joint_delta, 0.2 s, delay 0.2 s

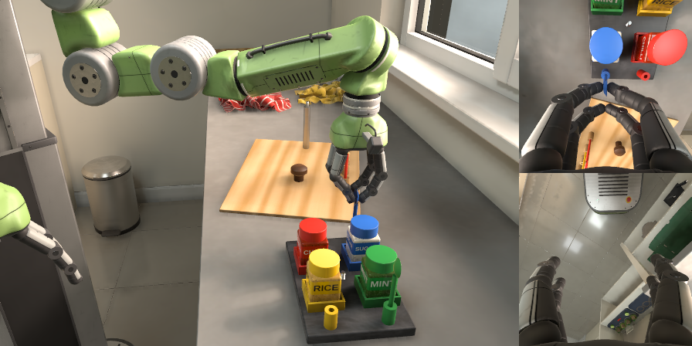R joints -23 -42 94 66 74 -164 8, 383 -67 137, 0 0 -100, 0 100 0, 126, tips 18 -74 147, 18 74 147, -18 74 147, -18 -74 147. L joints 34 5 79 21 49 -132 68, 485 474 118, 0 0 -100, -59 -81 0, 3, tips 18 9 147, 18 -11 147, -18 -7 146, -18 7 146. Torso joints 741. Base. Camera 900 -95 508, -68 57 -46, 65 76 -2

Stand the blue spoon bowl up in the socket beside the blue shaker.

R500499500500500500500500 L501507532478521470520516t500508500i500492500m500491500r500508500 B500500500
